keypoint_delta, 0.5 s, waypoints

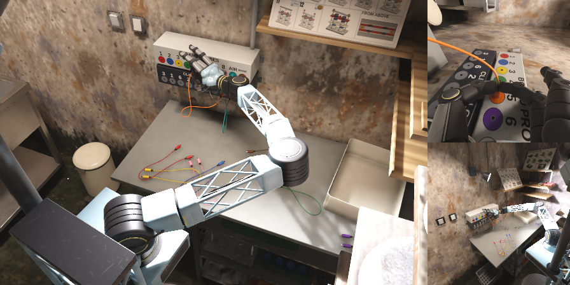R -112 885 1311, -73 13 68, -12 -99 5, 0, tips 0 -14 156, 30 94 176, 0 9 159, -30 95 176. Base. Camera 1239, -1 72 70, 100 2 0

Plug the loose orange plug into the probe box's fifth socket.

R500500498500500500500500500t500495501i500523487m500506499r500520488 B500500500
